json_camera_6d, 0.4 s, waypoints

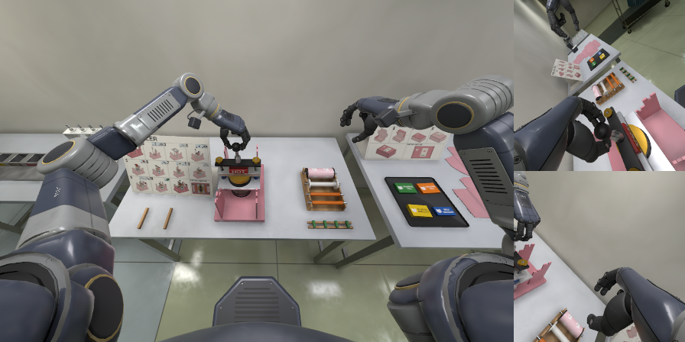R 270 -117 491, -7 40 92, -25 -90 37, 43, tips 14 18 125, 24 75 125, 6 76 125, -10 40 66, -21 39 60. L -78 -94 631, 0 59 81, -100 1 -1, 29, tips 17 -25 124, 25 -69 125, 6 -68 125, -10 -43 56, -22 -42 51. Base. Head 0 52. Camera 1509, 0 -61 -79
{"right": {"position": [0.270, -0.117, 0.491], "rotation": [-0.967, 0.200, -0.160, -0.246, -0.896, 0.370], "gripper": 0.043, "thumb": [0.014, 0.018, 0.125], "index": [0.024, 0.075, 0.125], "middle": [0.006, 0.076, 0.125], "ring": [-0.010, 0.040, 0.066], "little": [-0.021, 0.039, 0.060]}, "left": {"position": [-0.078, -0.094, 0.631], "rotation": [0.015, 0.805, -0.593, -1.000, 0.011, -0.011], "gripper": 0.029, "thumb": [0.017, -0.025, 0.124], "index": [0.025, -0.069, 0.125], "middle": [0.006, -0.068, 0.125], "ring": [-0.010, -0.043, 0.056], "little": [-0.022, -0.042, 0.051]}, "base": [0.000, 0.000, 0.000], "head": [0.000, 0.908]}

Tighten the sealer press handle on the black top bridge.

{"right": {"position": [0.270, -0.117, 0.491], "rotation": [-0.967, 0.200, -0.160, -0.246, -0.896, 0.370], "gripper": 0.043, "thumb": [0.015, 0.018, 0.125], "index": [0.024, 0.076, 0.125], "middle": [0.006, 0.076, 0.125], "ring": [-0.010, 0.040, 0.066], "little": [-0.021, 0.039, 0.060]}, "left": {"position": [-0.077, -0.093, 0.631], "rotation": [0.186, 0.790, -0.585, -0.983, 0.146, -0.115], "gripper": 0.036, "thumb": [0.016, -0.021, 0.124], "index": [0.024, -0.072, 0.125], "middle": [0.006, -0.071, 0.125], "ring": [-0.010, -0.040, 0.061], "little": [-0.022, -0.040, 0.057]}, "base": [0.000, 0.000, 0.000], "head": [-0.003, 0.906]}
